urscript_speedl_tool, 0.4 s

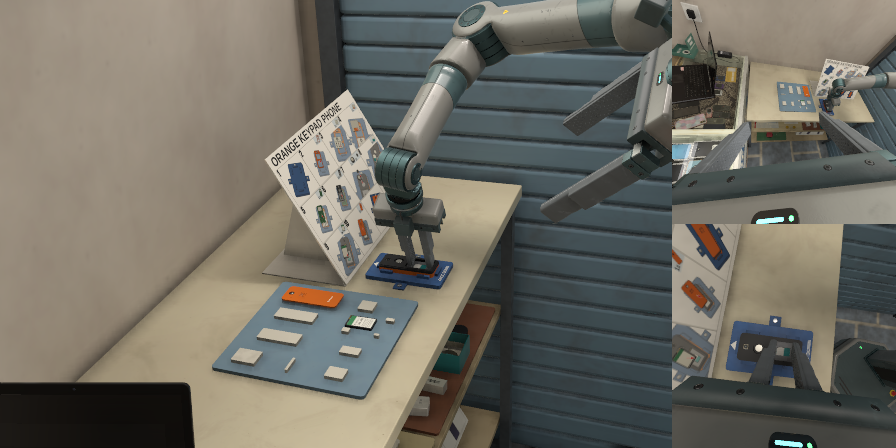R 101 873 1521, 15 93 34, 92 0 -40, 28. L 224 397 878, -56 66 50, 36 -34 87, 128. Base. Camera 1757, -4 46 89, 100 8 0

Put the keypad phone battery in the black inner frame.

speedl(in_tool([0.029, -0.005, -0.109, 0.03, 0.00, -0.08]), a=5) # right
rq_move(169) # right
speedl(in_tool([0.000, 0.000, 0.000, 0.00, 0.00, 0.00]), a=5) # left
rq_move(0) # left
set_base([0.000, 0.000, 0.000])
